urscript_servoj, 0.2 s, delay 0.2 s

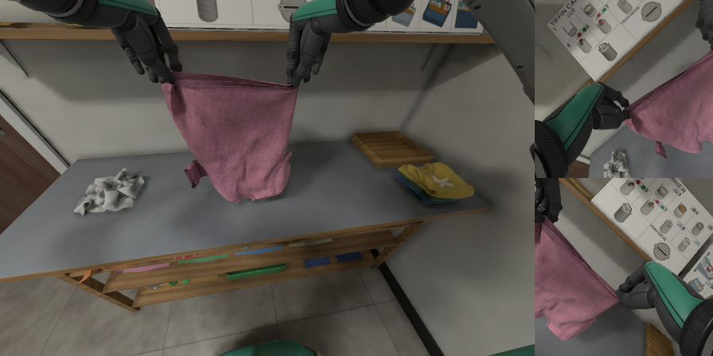R joints 100 52 -54 121 62 -85 50, 508 -120 1195, 36 8 -93, 90 21 37, 0, tips 13 43 124, 21 46 124, 5 53 126, -13 47 122, -28 48 109. L joints 101 47 -56 120 59 -88 54, 510 102 1197, 36 -8 -93, -91 18 -37, 0, tips 16 -50 122, 25 -60 126, 3 -50 124, -12 -51 122, -28 -52 109. Torso joints 226. Base. Head -9 34. Camera 151 -13 1282, 72 -12 -68, -15 -99 2
servoj([1.7393, 0.9023, -0.9508, 2.1165, 1.0844, -1.4913, 0.8748]) # right
rq_move(255) # right
set_thumb([0.013, 0.043, 0.124]) # right
set_index([0.021, 0.046, 0.124]) # right
set_middle([0.005, 0.053, 0.126]) # right
set_ring([-0.013, 0.047, 0.122]) # right
set_little([-0.028, 0.048, 0.109]) # right
servoj([1.7611, 0.8284, -0.9754, 2.0956, 1.0370, -1.5441, 0.9417]) # left
rq_move(255) # left
set_thumb([0.016, -0.050, 0.122]) # left
set_index([0.025, -0.060, 0.126]) # left
set_middle([0.003, -0.050, 0.124]) # left
set_ring([-0.012, -0.051, 0.122]) # left
set_little([-0.028, -0.052, 0.109]) # left
set_torso([0.226])
set_base([0.000, 0.000, 0.0000])
set_head([-0.1510, 0.5996])

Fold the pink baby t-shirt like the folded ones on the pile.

set_thumb([0.020, 0.079, 0.104]) # right
set_index([0.018, 0.028, 0.115]) # right
set_middle([0.005, 0.041, 0.120]) # right
set_ring([-0.013, 0.048, 0.122]) # right
set_little([-0.027, 0.049, 0.109]) # right
set_thumb([0.020, -0.079, 0.105]) # left
set_index([0.020, -0.039, 0.117]) # left
set_middle([0.005, -0.045, 0.120]) # left
set_base([0.000, 0.000, 0.0002])
set_head([-0.1535, 0.5996])
